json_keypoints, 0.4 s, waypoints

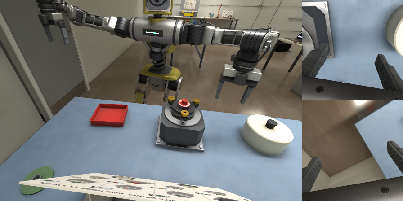R 350 -420 332, 0 0 -100, 7 100 0, 110. L 333 421 203, 0 0 -100, 0 100 0, 80. Base. Camera 870 303 498, -76 -30 -57, -38 92 2
{"right": {"points": [349.6, -420.2, 451.8, 345.3, -484.9, 331.7, 354.8, -355.3, 331.8]}, "left": {"points": [332.5, 421.0, 322.6, 332.6, 471.3, 202.8, 332.8, 371.6, 202.4]}, "base": [0.0, 0.0, 0.000]}

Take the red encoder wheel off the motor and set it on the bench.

{"right": {"points": [349.7, -420.3, 451.7, 345.4, -485.0, 331.6, 354.8, -355.3, 331.8]}, "left": {"points": [368.9, 260.9, 345.7, 369.0, 310.4, 225.5, 369.0, 210.7, 225.8]}, "base": [-0.2, 0.0, 0.000]}
